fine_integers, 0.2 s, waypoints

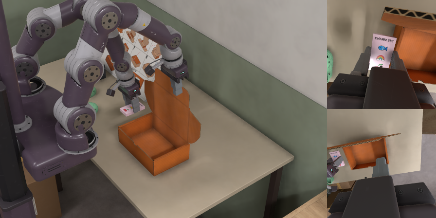R 453 -192 331, 17 0 -98, -1 -100 0, 0. L 433 75 115, 16 -1 -99, 0 -100 1, 48. Base. Camera -460 -1348 1349, 48 65 -60, 81 -59 0
45286,-19217,33084,31267,-97,2721,0,43255,7499,11540,31216,36,2450,4782,0,0,0

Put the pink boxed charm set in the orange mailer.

45098,-20139,32993,31357,-120,2754,0,43131,6778,11705,31312,11,2492,4023,-944,-4187,-59
